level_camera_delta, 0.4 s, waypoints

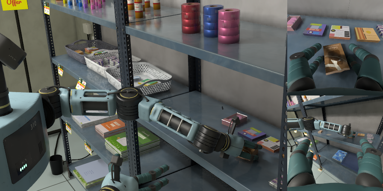R -45 529 852, 43 8 90, 90 4 -44, 112, tips 19 -66 131, 19 66 131, -19 66 131, -19 -66 131. L 306 679 1192, 69 49 53, 61 0 -79, 62, tips 19 39 131, 19 -39 131, -19 -39 131, -19 39 131. Camera 707, -2 36 93, 100 7 0

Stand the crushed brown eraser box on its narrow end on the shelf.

R500500500500500500500 L500500500500500500469t500485498i500521497m500521497r500479497
